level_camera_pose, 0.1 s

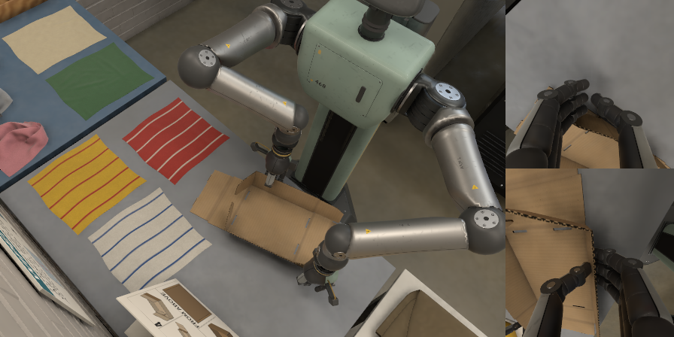R 156 1156 626, -9 98 -19, 42 21 88, 0, tips 0 -4 143, 23 10 146, 0 10 146, -23 10 146. L 268 1155 312, 0 100 -1, -98 0 -20, 3, tips 0 11 145, 23 -10 147, 0 -10 147, -23 -9 147. Base. Camera 1202, 7 86 50, 100 -8 0
R539789406491598481542521588000t500500500i500500500m500500500r500500500 L567789328500600499402500480003t500500500i500500500m500500500r500500500 B500500500

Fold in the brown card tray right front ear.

R539790406t500518489i500486494m500488495r500488495 L569788332500600499406500465003m500500501
